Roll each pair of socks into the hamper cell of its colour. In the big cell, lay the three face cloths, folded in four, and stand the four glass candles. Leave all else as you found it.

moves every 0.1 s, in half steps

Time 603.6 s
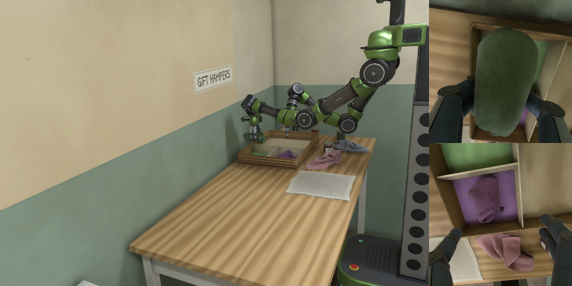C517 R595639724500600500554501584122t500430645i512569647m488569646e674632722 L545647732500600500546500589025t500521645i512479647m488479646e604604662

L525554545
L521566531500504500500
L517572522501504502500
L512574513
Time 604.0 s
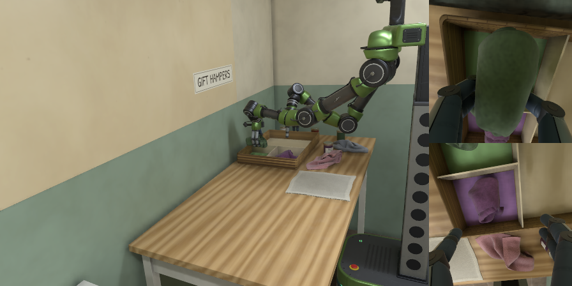C517 R595639724500600500554501584122t500430645i512569647m488569646e674632722 L548657737500600500548500588025t500521645i512479647m488479646e605603666

L508576506
L505578503
L504576501
L504566499
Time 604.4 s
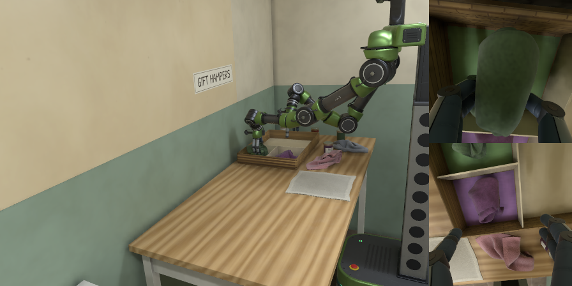C517 R595639724500600500554501584122t500430645i512569647m488569646e674632722 L548670738500600500548500588025t500521645i512479647m488479646e605602667

L503552497
L503532497
hold
hold
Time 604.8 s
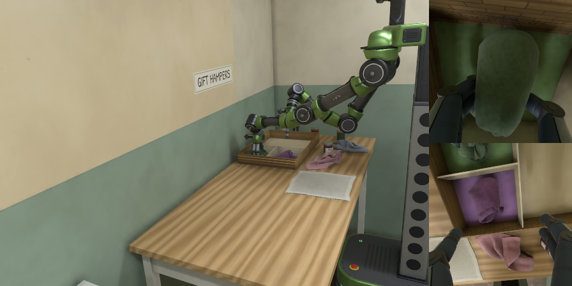C517 R595639724500600500554501584122t500430645i512569647m488569646e674632722 L548676738500600500548500588025t500521645i512479647m488479646e604600668

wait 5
L503498495
hold
hold
hold
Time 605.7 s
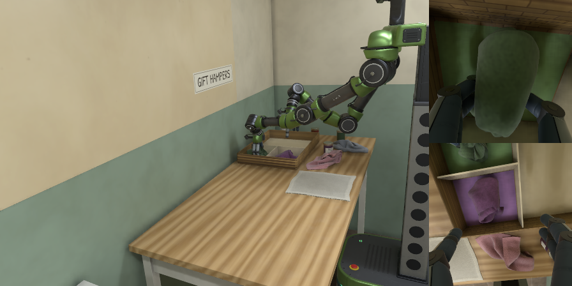C517 R595639724500600500554501584122t500430645i512569647m488569646e674632722 L548676738500600500548500588025t500521645i512479647m488479646e604600668

Lt500500501m500500501
Lt500511503i500490502m500489503
Lt500533504i500469503m500468504
Lt500542500i500459500m500457500
L505500496t500538497i500465498m500461497
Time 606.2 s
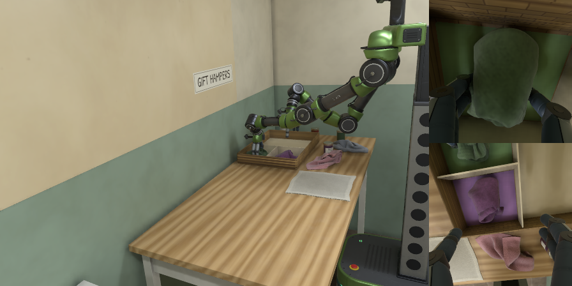C517 R595638724500600500554501584122t500430645i512569647m488569646e674632722 L548675738499600500548500588078t500548650i512453650m488454651e604600668

Lt500524495i500478496m500468493
Lt500510497m500487496
Lt500503499m500498499
Lm500504501
